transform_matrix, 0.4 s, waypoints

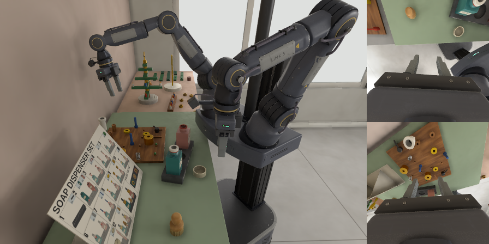R 506 -355 267, -14 18 -97, -79 -62 0, 52. L 387 256 277, 0 -1 -100, -63 -78 0, 46. Base. Camera 768 644 672, -47 -73 -50, -84 54 0
right matrix: 0.601 -0.787 -0.141 0.506 -0.765 -0.617 0.184 -0.355 -0.232 -0.003 -0.973 0.267; gripper: 0.052
left matrix: 0.777 -0.629 0.001 0.387 -0.629 -0.777 -0.007 0.256 0.005 0.005 -1.000 0.277; gripper: 0.046
base: 0.000 0.000 0.000

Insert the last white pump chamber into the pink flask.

right matrix: 0.800 -0.600 -0.004 0.586 -0.600 -0.800 0.003 -0.373 -0.005 0.000 -1.000 0.177
left matrix: 0.778 -0.629 -0.001 0.382 -0.629 -0.778 -0.001 0.293 0.000 0.001 -1.000 0.281
